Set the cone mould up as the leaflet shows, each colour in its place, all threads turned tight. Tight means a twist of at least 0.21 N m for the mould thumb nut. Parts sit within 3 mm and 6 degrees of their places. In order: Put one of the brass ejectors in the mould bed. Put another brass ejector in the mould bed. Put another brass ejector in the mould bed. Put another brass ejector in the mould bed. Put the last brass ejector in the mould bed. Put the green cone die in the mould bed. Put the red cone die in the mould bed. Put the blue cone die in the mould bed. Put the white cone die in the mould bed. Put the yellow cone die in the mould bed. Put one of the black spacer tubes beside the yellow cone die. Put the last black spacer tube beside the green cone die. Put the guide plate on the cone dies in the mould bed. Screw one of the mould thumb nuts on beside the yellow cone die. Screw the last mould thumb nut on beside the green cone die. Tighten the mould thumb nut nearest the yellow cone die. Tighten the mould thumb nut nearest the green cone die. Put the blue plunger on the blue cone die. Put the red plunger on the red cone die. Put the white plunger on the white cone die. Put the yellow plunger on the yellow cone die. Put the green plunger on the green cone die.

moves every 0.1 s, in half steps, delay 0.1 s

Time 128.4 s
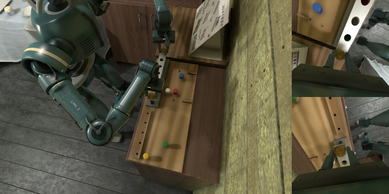C560 R495701369500600500404500528038e453656307 L512702438499600500400499507029e496641511

hold
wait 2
R500500500500454500500 L500500500500546500500
R500500500500408500500 L500500500500594500500
R500500500500388500500e503480496 L500500500500614500500e500490498
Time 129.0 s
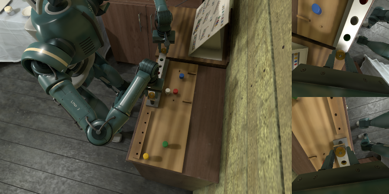C560 R495701369500600500401500516038e453655307 L512702438499600500402499519029e496641511

R500500502500386500500 L500500500500614500500
R500500500500386500500 L500500500500614500500
R500500500500386500500 L500500500500614500500
R500500500500388500500 L500500500500614500500e500490502
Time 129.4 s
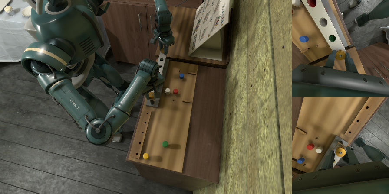C560 R495701369500600500422500438038e453652306 L512702438499600501448499585029e496640511

R500500500500386500500 L500500500500614500500
R500500500500386498500 L500500500500614500500
R500500500500386498500 L500500500500616500500
R500500500498386500500 L500500500500616500500
